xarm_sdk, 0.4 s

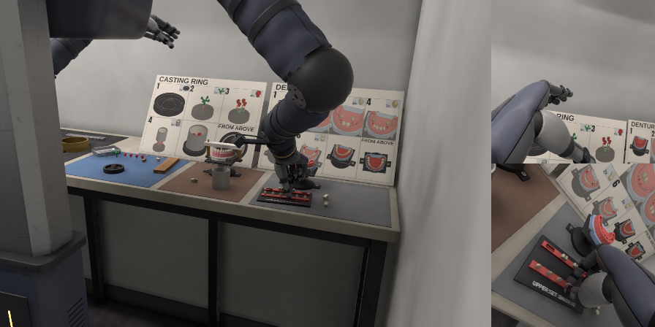R 357 -378 23, -1 -19 -98, 100 -4 0, 0, tips 15 39 124, 16 55 126, 6 44 70, -9 40 62, -21 39 56. L 561 36 395, 39 -74 -55, -92 -26 -29, 96, tips 15 12 123, 21 -106 124, 4 -106 125, -13 -107 122, -28 -104 102. Base. Camera -594 -497 410, 92 23 -31, 25 -97 3
right.set_servo_cartesian([357.1, -378.1, 23.4, 179.9, 11.0, 87.5])
right.set_gripper_position(0)
right.move_thumb(15.1, 39.4, 124.2)
right.move_index(16.4, 55.0, 125.5)
right.move_middle(6.4, 43.5, 69.7)
right.move_ring(-9.4, 40.0, 61.9)
right.move_little(-21.0, 39.3, 56.0)
left.set_servo_cartesian([560.9, 35.7, 394.6, -152.2, -51.5, -96.5])
left.set_gripper_position(850)
left.move_thumb(15.0, 12.0, 123.1)
left.move_index(21.1, -105.6, 124.2)
left.move_middle(4.0, -106.2, 125.3)
left.move_ring(-12.6, -106.9, 121.5)
left.move_little(-28.1, -104.4, 102.2)
base.move(0.0, 0.0, 0.0)

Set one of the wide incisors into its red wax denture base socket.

right.set_servo_cartesian([356.5, -378.0, 24.8, 180.0, 10.9, 87.5])
right.move_thumb(15.8, 43.5, 123.0)
right.move_index(17.7, 49.6, 124.0)
right.move_middle(6.4, 43.5, 66.7)
right.move_ring(-10.4, 41.0, 59.3)
right.move_little(-21.1, 40.3, 53.5)
left.set_servo_cartesian([560.9, 35.6, 394.7, -152.1, -51.5, -96.5])
base.move(-0.1, 0.0, 0.0)
